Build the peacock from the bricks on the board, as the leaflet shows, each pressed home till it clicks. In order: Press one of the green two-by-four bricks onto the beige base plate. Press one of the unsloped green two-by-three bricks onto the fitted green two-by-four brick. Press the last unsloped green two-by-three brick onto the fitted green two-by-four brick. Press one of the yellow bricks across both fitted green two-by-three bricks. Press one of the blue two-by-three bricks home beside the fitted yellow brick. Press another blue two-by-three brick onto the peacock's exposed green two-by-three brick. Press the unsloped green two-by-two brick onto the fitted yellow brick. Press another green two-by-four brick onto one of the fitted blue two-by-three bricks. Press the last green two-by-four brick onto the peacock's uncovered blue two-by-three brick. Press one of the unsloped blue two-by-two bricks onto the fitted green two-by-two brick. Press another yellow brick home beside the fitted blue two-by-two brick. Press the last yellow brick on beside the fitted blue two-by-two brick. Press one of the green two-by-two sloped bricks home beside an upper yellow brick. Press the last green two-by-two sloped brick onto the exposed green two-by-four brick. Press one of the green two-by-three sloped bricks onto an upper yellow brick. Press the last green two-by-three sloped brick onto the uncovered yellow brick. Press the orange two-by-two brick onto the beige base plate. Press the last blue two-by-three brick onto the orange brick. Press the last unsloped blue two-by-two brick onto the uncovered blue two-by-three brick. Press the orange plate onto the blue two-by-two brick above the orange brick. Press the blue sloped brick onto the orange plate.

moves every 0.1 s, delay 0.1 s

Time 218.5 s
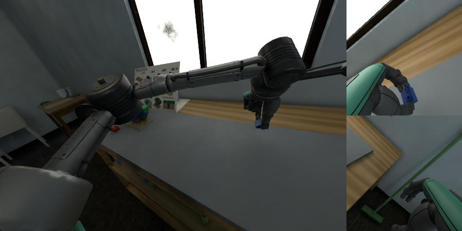C530 R622530214500600500547500588054t515512624i524581626m507581625r490540566l479539559e598541135 L552562327501600500465501406026t515475624i523434625m507434625r490459557l478459552e457518312 E535512

L439491526500482501500r499498499
L439491526500482501500e456499499
L439491526499482501500e456499496
L439490526499482501500e459501494
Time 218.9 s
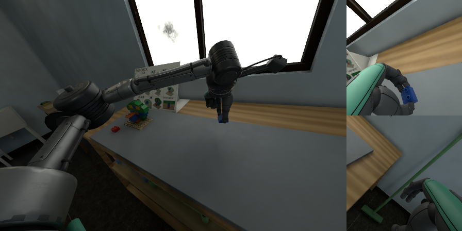C530 R622530214500600500547500588054t515512624i524581626m507581625r490540566l479539559e598541135 L526558338502600500491500400026t515475624i523434625m507434625r490458556l478458551e437518311 E535512

L438490527500482501500e460503492
L438491527500481501500e462505490
L439491526500481501500e465506489
L439491526499482501500e467506487
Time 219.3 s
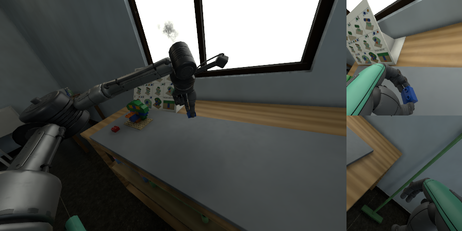C530 R622530214500600500547500588054t515512624i524581626m507581625r490540566l479539559e598541135 L500555349501600500519500402026t515475624i523434625m507434625r490458556l478458551e421520307 E535512

L439491527500482501500
L439491527500482501500
L439490526500482501500
L439491526500482501500
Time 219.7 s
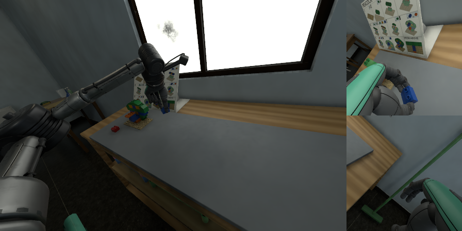C530 R622530214500600500547500588054t515512624i524581626m507581625r490540566l479539559e598541135 L473550360501600500544499410026t515475624i523434625m507434625r490458556l478458551e409523301 E535512

L439491526500482501500
L439491526500482501500e488502490
L439491526500482501500e490500492
L440491526501482501500
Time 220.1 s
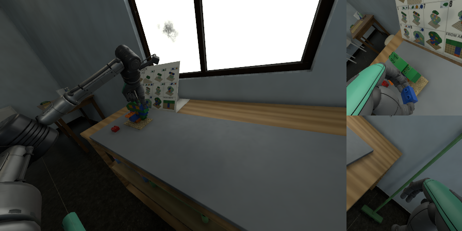C531 R622530214500600500547500588054t515512624i524581626m507581625r490540566l479539559e598541135 L443546372501600499569499427026t515475624i523434625m507434625r490458556l478458551e403525297 E535512

L445495525501483501500
L453500524500485501500
L471512520500490501500
L488522516501495501500
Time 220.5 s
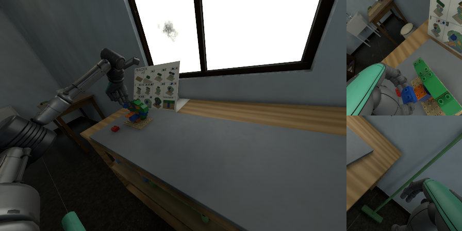C530 R622530214500600500547500588054t515512624i524581626m507581625r490540566l479539559e598541135 L427547381501600499581499441026t515475624i523434625m507434625r490458556l478458551e403526298 E535512

L498521511
L502515507501499500500
L502508503
hold
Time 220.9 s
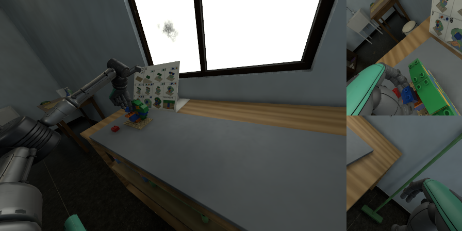C531 R622530214500600500547500588054t515512624i524581626m507581625r490540566l479539559e598541135 L427555384501600500582499443026t515475624i523434625m507434625r490458556l478458551e404527299 E535512

hold
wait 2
L500502499501500500500
L500505499501499499500
L500505500501499499500
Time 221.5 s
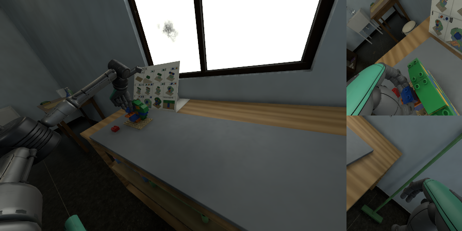C531 R622530214500600500547500588054t515512624i524581626m507581625r490540566l479539559e598541135 L427555384501600501582500443026t515475624i523434625m507434625r490458556l478458551e403528298 E535512

L500504500
L500503499
L500503499
L500504500
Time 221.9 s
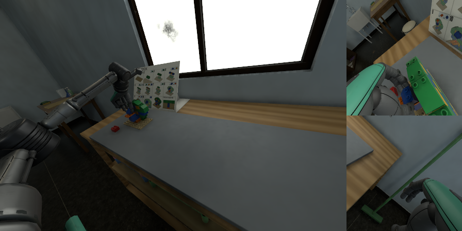C531 R622530214500600500547500588054t515512624i524581626m507581625r490540566l479539559e598541135 L427557384501600502582500443026t515475624i523434625m507434625r490458556l478458551e403528298 E535512

L499506501
L499508501499500500500
L499510501
hold
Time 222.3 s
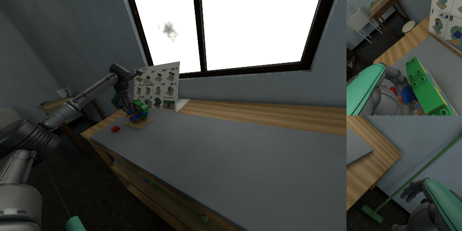C530 R622530214500600500547500588054t515512624i524581626m507581625r490540566l479539559e598541135 L427558385501600502582500443026t515475624i523434625m506434624r490458556l478458551e403529298 E535512

L499507501
Lt503475493
hold
Lt503481495i499509498m499509498
L500504501t501493498i500503499m500503499
L500502500500500500500t500501500i500499500m500499500
L500501500t500501500i500499500
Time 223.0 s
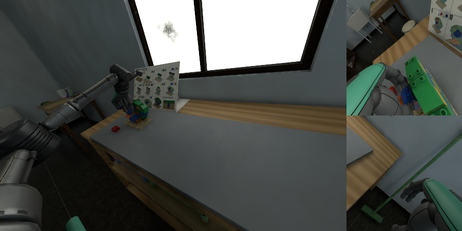C530 R622530214500600500547500588054t515512624i524581626m507581625r490540566l479539559e598541135 L427558384502600501582500443027t515476624i523434625m506434625r490458556l478458551e403529298 E535512

L500498499t500502500i500498500m500498500
L500489496t500502500i500498500m500498500
L501480490t500505500i500494500m500494500r500501501l500501501
L511469480t500509500i500488500m500488500r500503503l500500503e499492497
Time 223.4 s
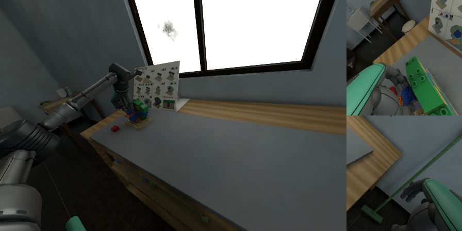C531 R622530213500600500547500588054t515512624i524581626m507581625r490540566l479539559e598541135 L427554382502600502582500443034t515479624i523430625m506430625r490458556l478459551e402528297 E535512

L521462471t500514500i500483500m500484500r500502506l500501503e501488497
L526465471t500517500i500482500m500482500l501503504
L526476476t500515500i500485500m500485500l501502505e506486501
L526479480r500500502l500500503e506475498
